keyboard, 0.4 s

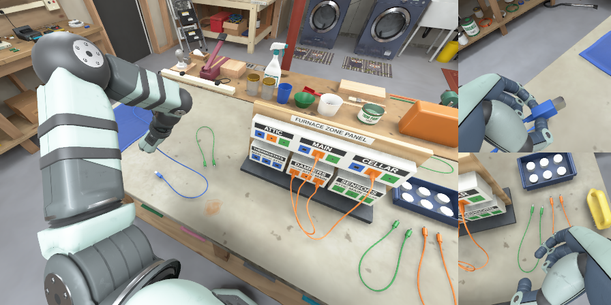R 500 333 91, -78 58 25, 63 72 29, 20, tips 13 17 91, 14 62 92, 5 37 62, -8 34 55. L -280 498 480, -20 79 58, 65 -34 68, 3, tips 14 -27 90, 16 -48 92, 5 -37 53, -8 -36 47. Base. Head 32 49. Camera 680, 0 75 66, 100 0 0

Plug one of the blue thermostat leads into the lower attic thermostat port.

R> a1 L> a7 r64 s10 i10 e9 l7 x3
